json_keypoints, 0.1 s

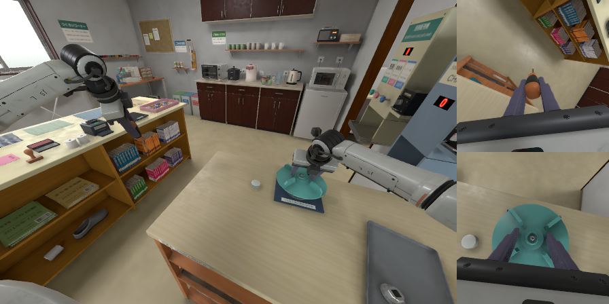R 716 -73 97, 50 3 -86, 7 -100 0, 66. L 500 560 279, 39 27 -88, 60 65 47, 28. Base. Camera 152 34 532, 77 32 -56, 38 -92 0
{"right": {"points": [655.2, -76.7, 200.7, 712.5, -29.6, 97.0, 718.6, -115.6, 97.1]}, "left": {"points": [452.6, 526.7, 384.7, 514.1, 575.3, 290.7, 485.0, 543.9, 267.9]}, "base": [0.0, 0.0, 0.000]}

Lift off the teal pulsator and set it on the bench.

{"right": {"points": [655.0, -76.3, 200.6, 713.8, -49.3, 97.0, 716.9, -95.4, 97.1]}, "left": {"points": [452.4, 526.6, 385.0, 511.0, 572.0, 288.7, 487.9, 547.0, 270.6]}}
